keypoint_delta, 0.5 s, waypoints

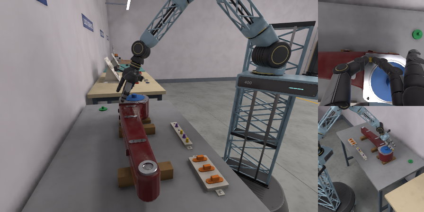R -202 266 873, -39 92 -8, -23 -2 97, 5, tips 0 -17 175, 30 109 170, 0 12 177, -30 121 160. Camera 441, 0 34 94, 100 -1 0

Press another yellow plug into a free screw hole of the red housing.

R499505500500500504502500495t500521490i500504497m500468482r500504496
